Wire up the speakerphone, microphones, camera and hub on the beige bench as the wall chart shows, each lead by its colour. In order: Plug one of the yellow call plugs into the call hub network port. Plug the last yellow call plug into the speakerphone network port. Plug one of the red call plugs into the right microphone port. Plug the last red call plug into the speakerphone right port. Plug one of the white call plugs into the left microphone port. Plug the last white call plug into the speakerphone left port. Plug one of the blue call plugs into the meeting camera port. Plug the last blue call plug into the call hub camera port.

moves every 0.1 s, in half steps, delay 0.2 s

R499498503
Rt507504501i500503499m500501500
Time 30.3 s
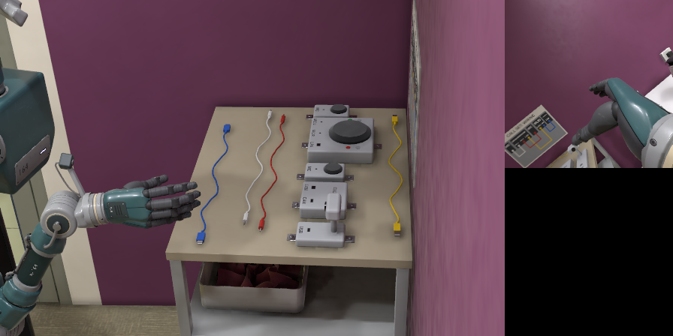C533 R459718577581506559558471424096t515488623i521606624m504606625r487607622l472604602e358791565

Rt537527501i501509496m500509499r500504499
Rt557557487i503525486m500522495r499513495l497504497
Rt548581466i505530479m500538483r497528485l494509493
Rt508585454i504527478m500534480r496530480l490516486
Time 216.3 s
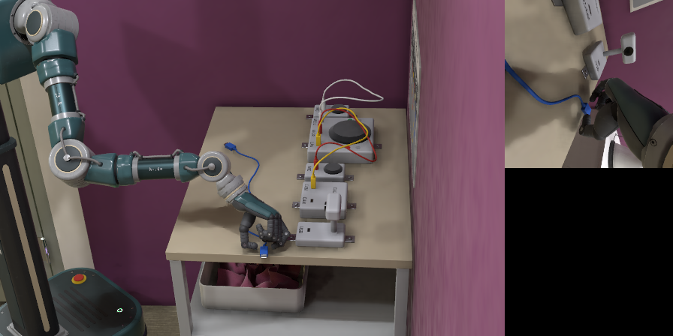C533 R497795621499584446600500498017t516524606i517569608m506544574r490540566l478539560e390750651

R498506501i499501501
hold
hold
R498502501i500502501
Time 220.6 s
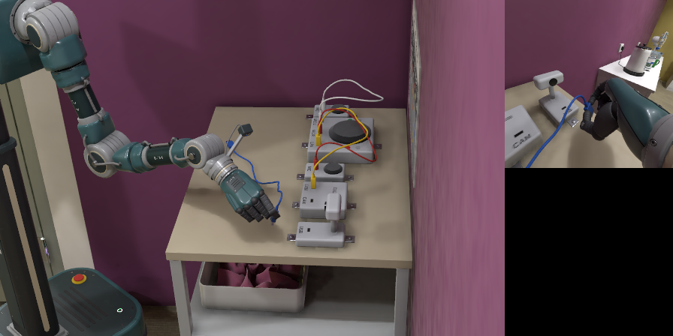C533 R505777632565576495522476405006t518532607i518560608m506546562r490543556l478542550e400772701

R513506513525532468500
R511510509522528473500
R511510507519524476500
R510514505514516485500
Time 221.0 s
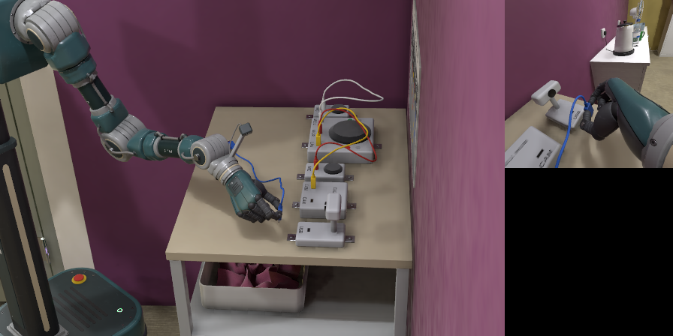C533 R508778634579561492497492400006t518532607i518560608m506546562r490543556l478542550e409769717

R511516502507510491500
R506510500
Rt500511495
hold
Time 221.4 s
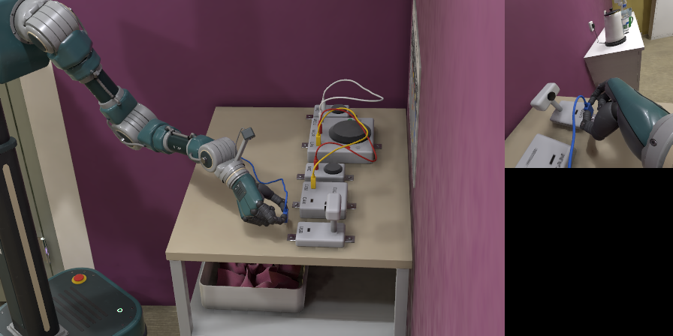C533 R511781635582556490488500401006t518532607i518560608m506546562r490543556l478542550e414766722

hold
hold
hold
R497498499
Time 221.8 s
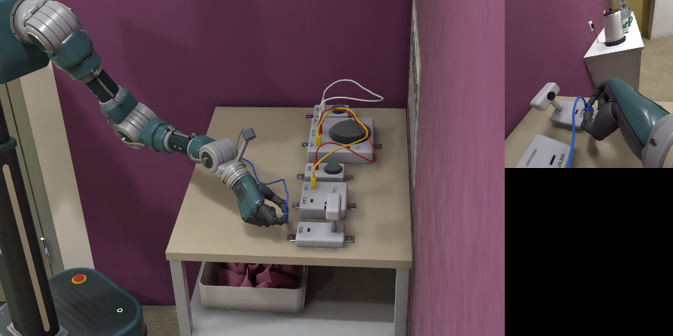C533 R511781635582556490488499401006t517532607i518560608m506546562r490543556l478542550e414766722

R495496498
hold
hold
hold
hold
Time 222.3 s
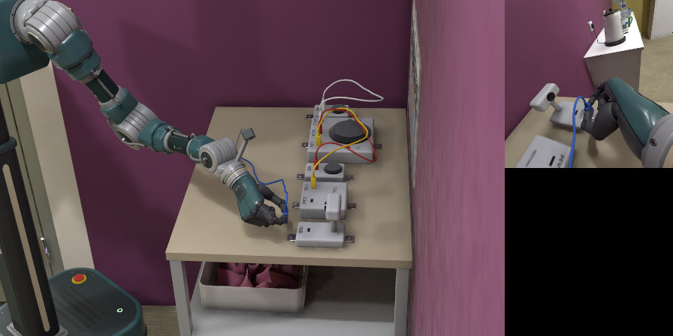C533 R511781634582556490488499401006t517532607i518560608m506546562r490543556l478542550e414767722

hold
R498498501501500497500
hold
R497500499500500500500
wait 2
R510498499
R524498496
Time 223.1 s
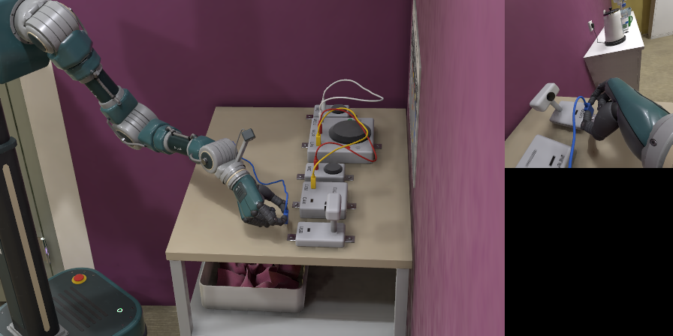C533 R511781634583555490488500401006t517532607i518560608m506546562r490543556l478542550e414767721

R538498493497502499500
R543500489496504499500
R542502492493506498500
R532502493493506498500
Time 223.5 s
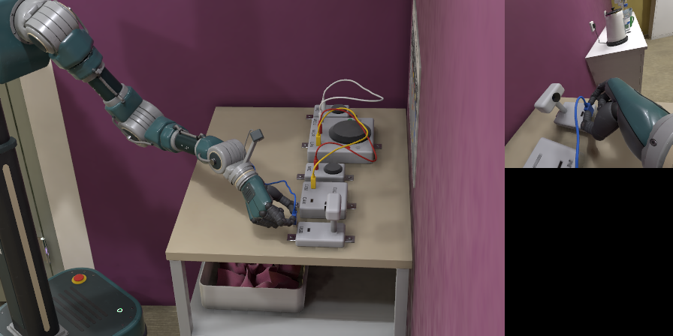C533 R518781633583555488487498401006t517532607i518560608m506546562r490543556l478542550e421763721

R520504497t501512494i503488493
R508504497t501511494
R502508499t501511495i502489494
R498508501
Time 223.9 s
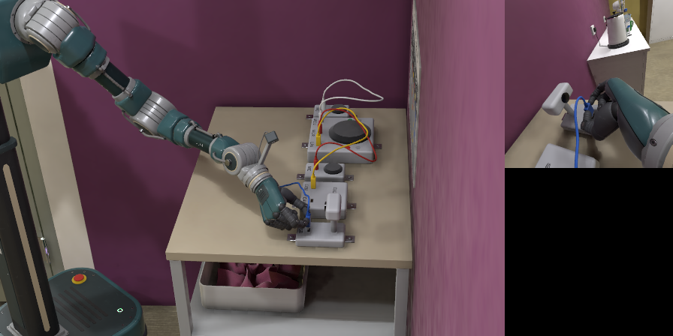C533 R523782631583554484484495401006t517532607i520560608m506546562r490543556l478542550e426759721

R498508501
R496510501
R496510499498500501500t502513493i502487492
Rt502515492i502485491
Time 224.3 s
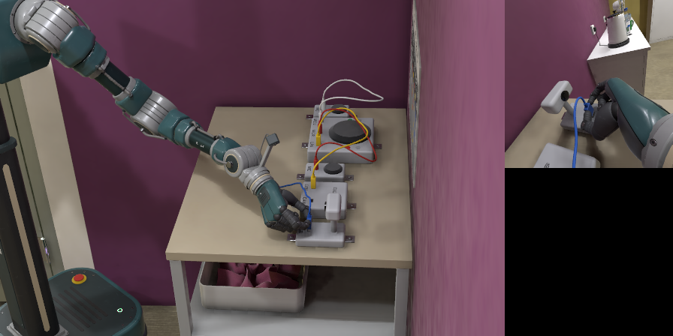C533 R524784631583554484484495401006t517532607i519560608m506546562r490543556l478542550e427758721

Rt501517491i501484490
R497506499t501519489i501482488
Rt502521488i502480487
Rt502522487i503479486
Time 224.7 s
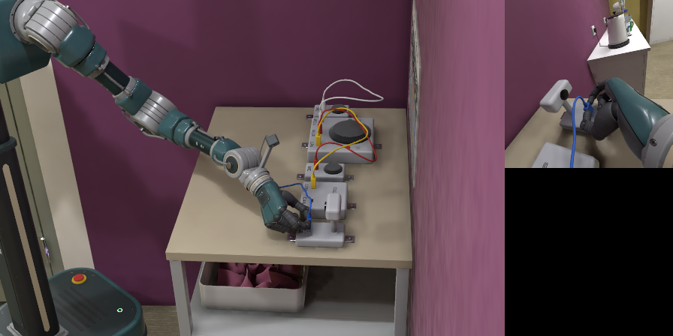C533 R524784631583554483484494402006t518532607i520560608m506546562r490543556l478542550e427758721

hold
hold
R496512501500500500500
R496518499498500501500
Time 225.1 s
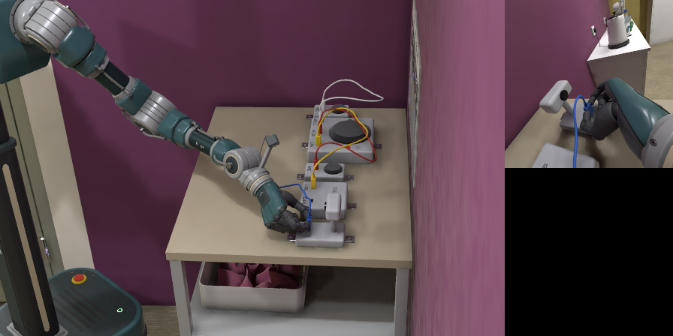C533 R523784631583554483484494402006t519532607i518560608m506546562r490543556l478542550e427758721

R496524501
R496528501499500503500e501500497
R498532501499500503500e502500499
R496534501497500503500e504498501
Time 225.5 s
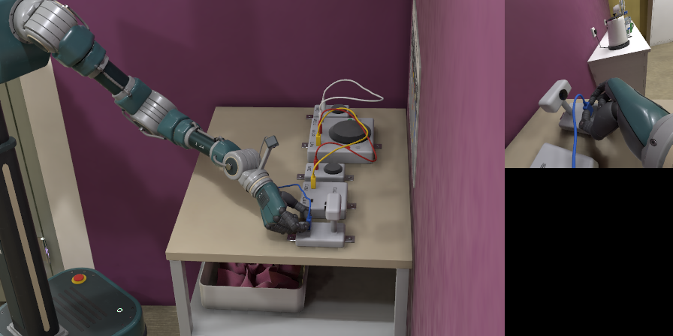C533 R523785631583553482484492402006t521532606i518560608m506546562r490543556l478542550e427758721

Re503498503
R495524504
hold
hold
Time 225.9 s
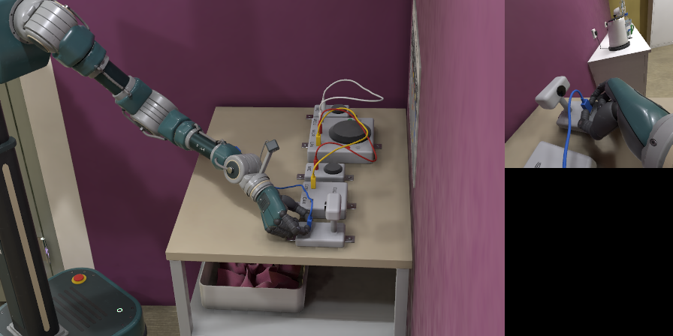C533 R523787631583553481484490402006t523532607i518560608m506546562r490543556l478542550e427758721

hold
R496510501504502501500
R496506501506502500500
R496500501506500500500
R496496501504500501500
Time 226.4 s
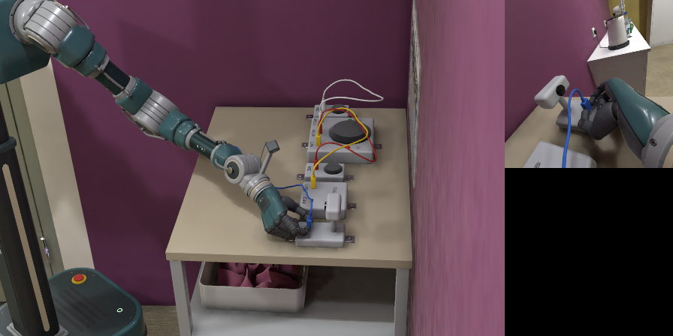C533 R523787631583553481483492402006t523532607i518560608m506546562r490543556l478542550e427758721

hold
hold
R496496501500500500500t498519489i503483490
Rt498515492i503487493m500500499r500501499
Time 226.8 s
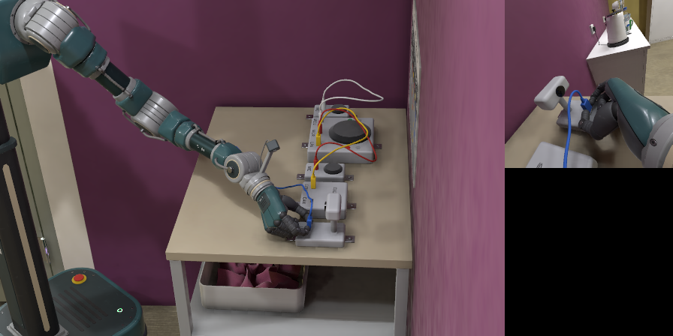C533 R523787631583554483483494402006t522532607i518560608m506546562r490543556l478542550e427759721

R496498499t497511494i501490495
Rt499511494
Rt500512493i499489494m500500501
R496492499t501515492i503487493r500499500
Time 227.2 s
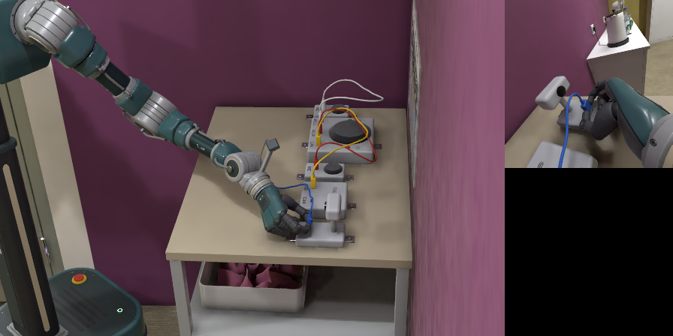C533 R523787631583553483483494402006t520532607i518560608m506546561r490544555l478542550e427759721

R494480500t500517490i503485491
R475474502497494492500t501517490
R453476504495488487500t501512493i500489493
R437486507495490487500t501513493i499488493
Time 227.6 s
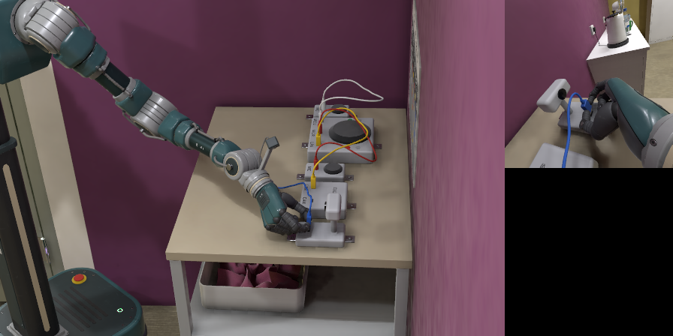C533 R523784631583553483484494402006t520532607i521560608m506546562r490543555l478542550e426759721

R437492509t501512494i500489494
R459498510501498497500t501513493
R482500504t501511494i502490495
hold
